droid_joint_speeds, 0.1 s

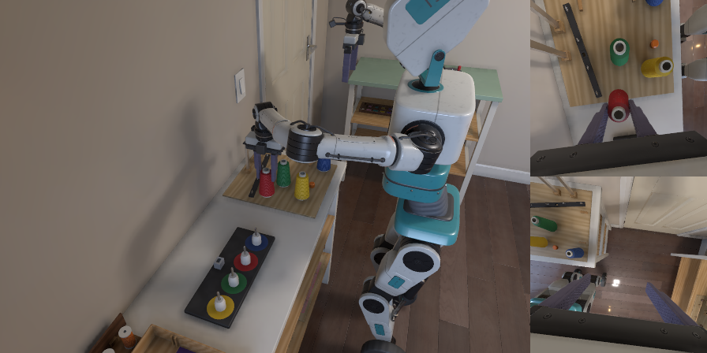R joints 137 68 -105 106 -65 112 -140, 367 -358 347, 0 0 -100, 0 -100 0, 128. L joints 101 29 -108 82 -78 79 -39, 531 160 133, 0 0 -100, -100 -2 0, 46. Torso joints 387. Base. Camera 88 1150 947, 33 -73 -60, -92 -39 -3

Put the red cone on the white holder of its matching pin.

[0.00, 0.00, 0.00, 0.00, 0.00, 0.00, 0.00, 0.00, 0.33, 0.54, -0.18, 0.28, 0.13, 0.08, -0.32, 0.69, -0.001, 0.000, 0.000, 0.00]
